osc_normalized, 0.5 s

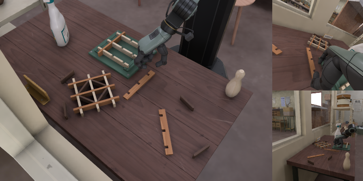R 573 -7 52, 12 9 -99, 69 -73 1, 19, tips 22 30 129, 23 83 131, 8 53 90, -13 48 79. Base. Camera 1151 296 777, -50 -33 -80, -52 85 -2

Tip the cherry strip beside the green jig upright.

[0.037, 0.016, 0.030, -0.138, 0.100, 0.542, 0.67, 0.000, 0.000, 0.000, 0.000, 0.000, 0.000, 0.000, 0.000, 0.000, 0.000, 0.000, 0.000, 0.000, 0.000, 0.000]
